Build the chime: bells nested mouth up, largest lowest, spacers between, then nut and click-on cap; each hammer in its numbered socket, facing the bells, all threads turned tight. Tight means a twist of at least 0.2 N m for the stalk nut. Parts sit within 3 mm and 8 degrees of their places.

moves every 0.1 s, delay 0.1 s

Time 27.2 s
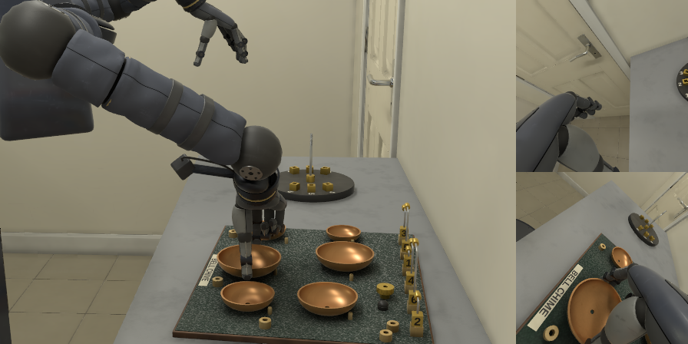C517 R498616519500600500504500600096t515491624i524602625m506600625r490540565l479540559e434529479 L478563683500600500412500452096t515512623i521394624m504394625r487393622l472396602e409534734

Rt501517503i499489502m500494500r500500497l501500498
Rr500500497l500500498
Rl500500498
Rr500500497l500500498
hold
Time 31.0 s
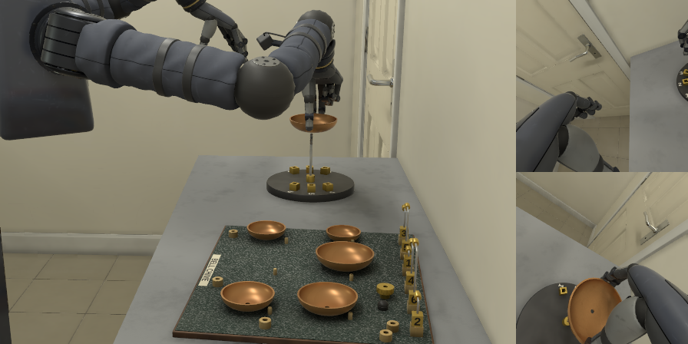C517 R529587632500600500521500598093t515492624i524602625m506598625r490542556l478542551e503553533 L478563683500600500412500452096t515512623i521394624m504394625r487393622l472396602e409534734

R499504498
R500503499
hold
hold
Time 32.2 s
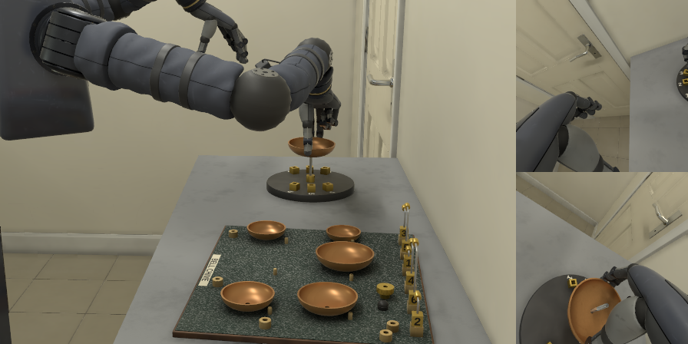C517 R528601631500600500521500598093t514492624i524601625m506598626r490543556l478542551e502557531 L478563683500600500412500452096t515512623i521394624m504394625r487393622l472396602e409534734

R499522500
R500515500
R500507499t502516503i499490502
hold
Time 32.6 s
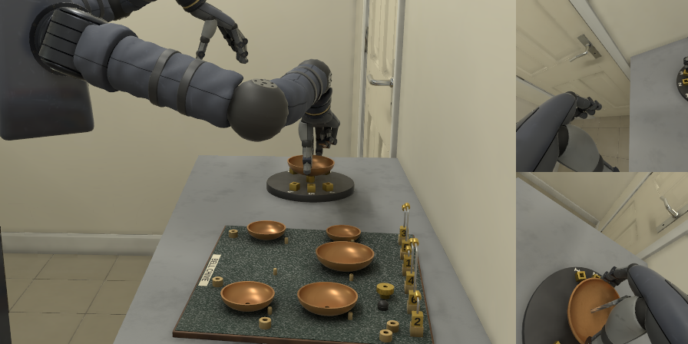C517 R528610631500600500521500598093t514492624i524601625m506598626r490543556l478542551e501561532 L478563683500600500412500452096t515512623i521394624m504394625r487393622l472396602e409534734

R499499500
hold
hold
hold
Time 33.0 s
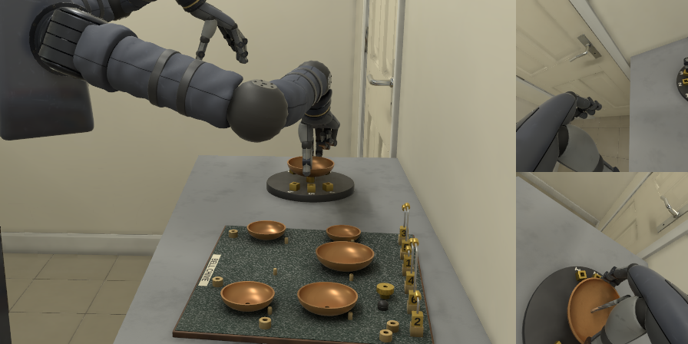C517 R528610631500600500521500598093t515492624i524601625m506598626r490543556l478542551e501561531 L478563683500600500412500452096t515512623i521394624m504394625r487393622l472396602e409534734

Rt500508502i499495501m500498500
R500498500t500499500i500499500m500499500
R500497500t500499500i500501500m500502500
R500497500t500498499m500503500
R499496500t500497499i500502500m500505500
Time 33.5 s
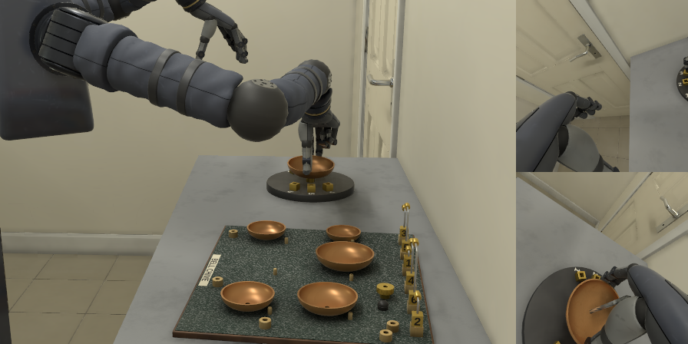C517 R528609631500600500521500598095t515490624i524602625m506599626r490543556l478542551e501561531 L478563683500600500412500452096t515512623i521394624m504394625r487393622l472396602e409534734

R500494500i500504499
R500491500t500499500m500502500
R500491499m500503500r500499502l500499501
Rr500498506l500498505
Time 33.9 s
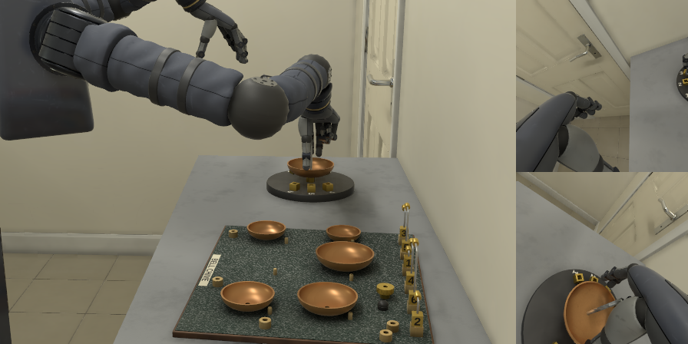C517 R528606631500600500521500598096t515488623i524606624m506603626r490543556l478542551e501560531 L478563683500600500412500452096t515512623i521394624m504394625r487393622l472396602e409534734

Rm500502499r500499505l500499504
R500500500i499500500m500501499r500499503l501499506
Rr500500502
R500498500t500504501i500492502m500496500r500499505l501499504
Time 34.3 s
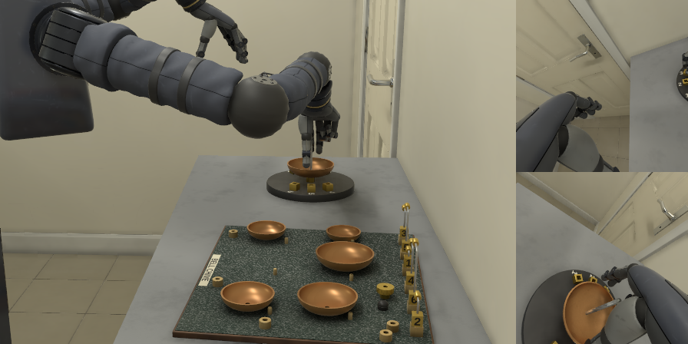C517 R528606631500600500521500598096t515488623i524607624m506606625r490541561l478539557e501560531 L478563683500600500412500452096t515512623i521394624m504394625r487393622l472396602e409534734

R500488500t500511501i500483502m500488500
R500477500t500511501i500485501m500488500
R500467500t500512500i500489500m500488500e504484501
R498462498t500511500i500490500m500488500
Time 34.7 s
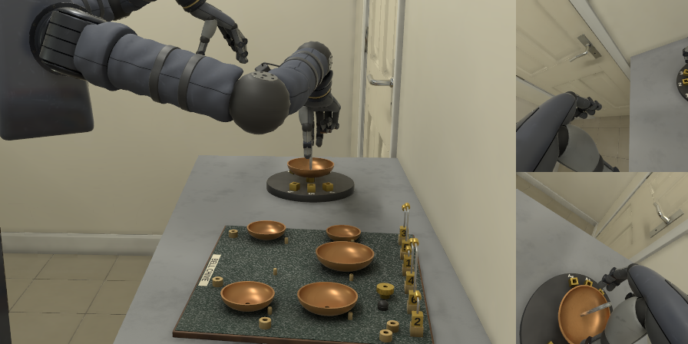C517 R528599631500600500521500598078t515499625i524590626m506594625r490540566l479539560e501558531 L478563683500600500412500452096t515512623i521394624m504394625r487393622l472396602e409534734

R494464489500498500500t500512500i500489500m500488500
R488472477500497500500t500512500i500489500m500488500
R483484464500495500500t500511500i500488500m500488500
R479495456500494500500t500510500i500488500m500488500
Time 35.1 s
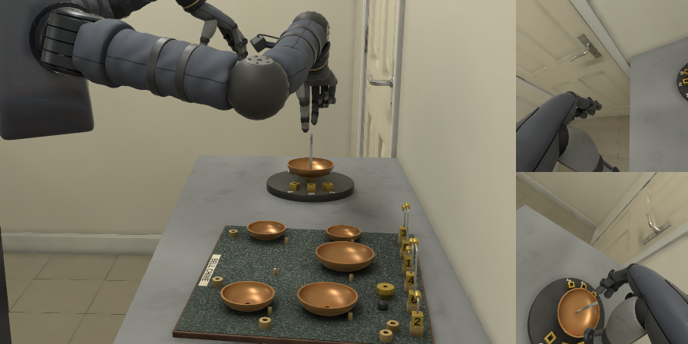C517 R525586624500600500518500598048t515514625i524576626m506578625r490540566l479539560e501552527 L478563683500600500412500452096t515512623i521394624m504394625r487393622l472396602e409534734

R477500454500494501500t500510500i500494500m500493500
R477501454499494501500t500508500i500496500m500495500
R477504454499494500500t500504500m500497500
R477508455500493500500i500498500m500499500
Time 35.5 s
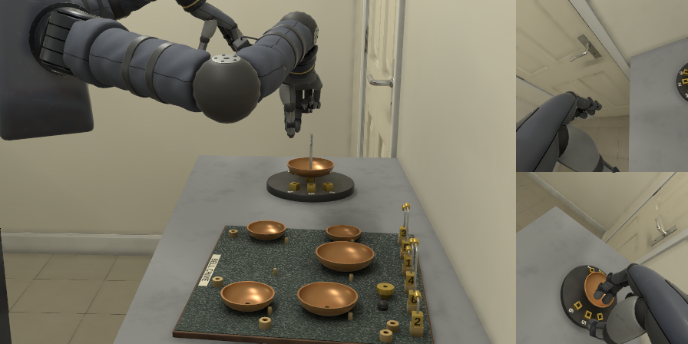C517 R516585605500600500510500600028t515525625i524567626m506568625r490540566l479539560e490548509 L478563683500600500412500453096t515512623i521394624m504394625r487393622l472396602e409534734

R478511455500493501500t500505499i500497499m500496499r500500499l500500499
R478514455500494501500t500501500i500500499m500499500r500500501l500501500
R479517457500494501500i500501500
R479520458499494500500r500500501
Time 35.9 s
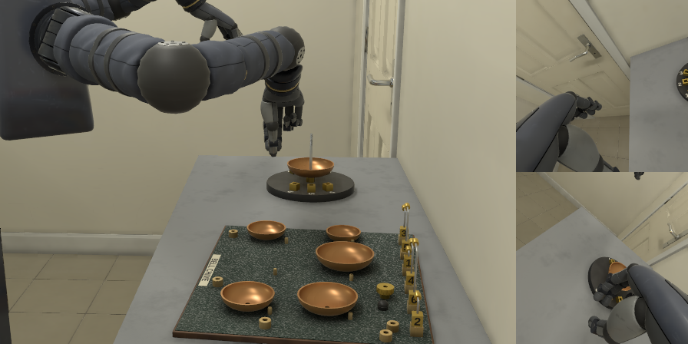C517 R506591585500600500500500600023t515528624i524565625m506566625r490540566l479539559e474542493 L478563683500600500412500453096t515512623i521394624m504394625r487393622l472396602e409534734

R480522459499494500500e463481481
R480523459500495500500l500499500
R481523461500495501500
R482522463500495501500
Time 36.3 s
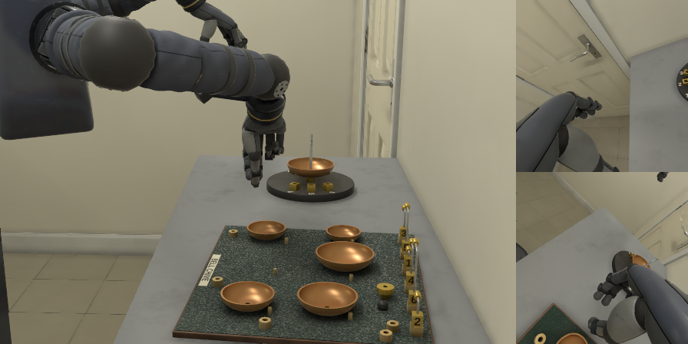C517 R498600568500600500492500600024t515527625i524566626m506566625r490540567l479539560e457533485 L478563683500600500412500452096t515512623i521394624m504394625r487393622l472396602e409533734

R486517471500496500500
R490512480499497500500
R495506489499498500500
hold
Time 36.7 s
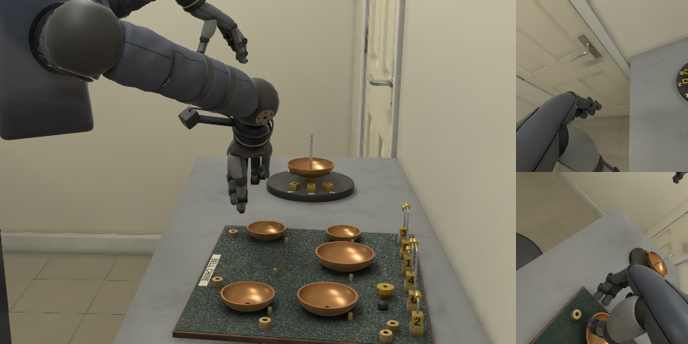C517 R493607557500600500487500599024t515527625i524566626m506566625r490540567l479539560e448528482 L478563683500600500412500452096t515512623i521394624m504394625r487393622l472396602e409533734

R500500500
hold
hold
hold
R497507499
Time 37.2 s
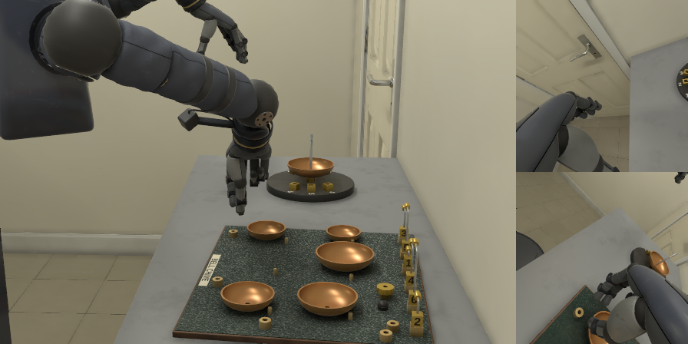C517 R493607556500600500487500599024t515527625i524566626m506566625r490540567l479539560e448528482 L478563683500600500412500452096t515512623i521394624m504394625r487393622l472396602e409533734

R494515499
R493520499
R495521499
R497519499
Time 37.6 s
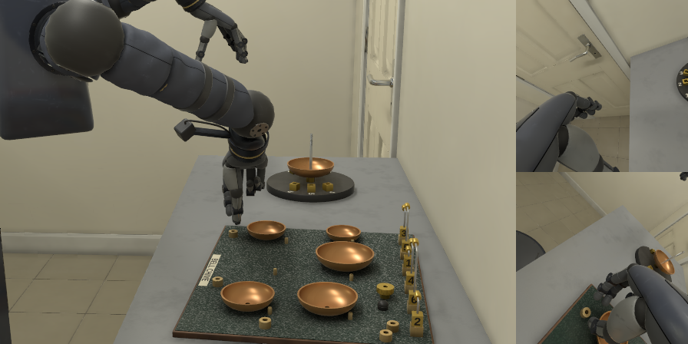C517 R491612556500600500487500599024t515527625i524566626m506566625r490540567l479539560e449528482 L478563683500600500412500452096t515512623i521394624m504394625r487393622l472396602e409533734

R499514500
R500507500
hold
hold
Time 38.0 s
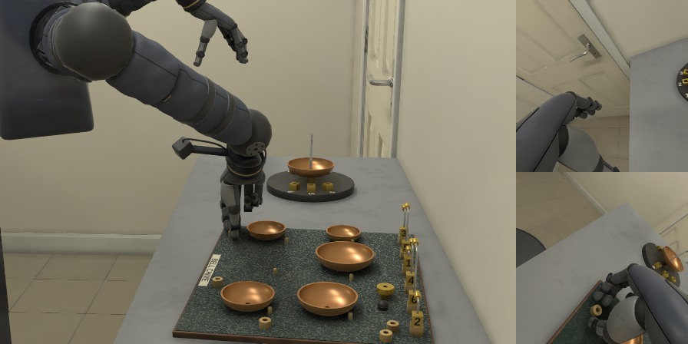C517 R490618556500600500487500599024t515527625i524566626m506566625r490540567l479539560e451529483 L478563683500600500412500452096t515512623i521394624m504394625r487393622l472396602e409533734

hold
R500500500
Rt500505500i500495500m500496500
Rt500506500m500495500
Rt500506500i500494500m500495500
Rt500505500i500494500m500495500
